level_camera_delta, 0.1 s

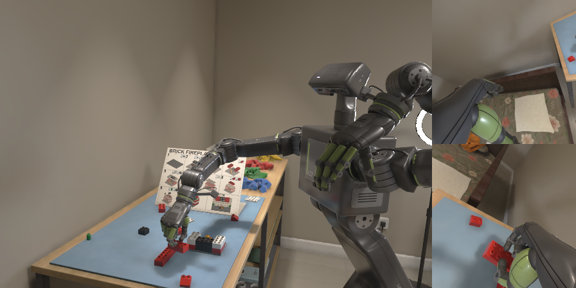R -112 529 1051, -1 100 1, -49 0 -87, 8, tips 18 31 106, 18 63 108, 6 44 67, -10 42 60, -21 41 54. L 261 182 647, 0 100 0, 97 0 23, 96, tips 15 12 123, 21 -106 124, 4 -106 125, -13 -107 122, -28 -104 102. Base. Camera 1410, 1 18 98, 100 -3 0

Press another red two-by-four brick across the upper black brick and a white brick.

R540497531500490499492t499503499i501495497m500500498r500501498l500500499 L500500499 B500500500
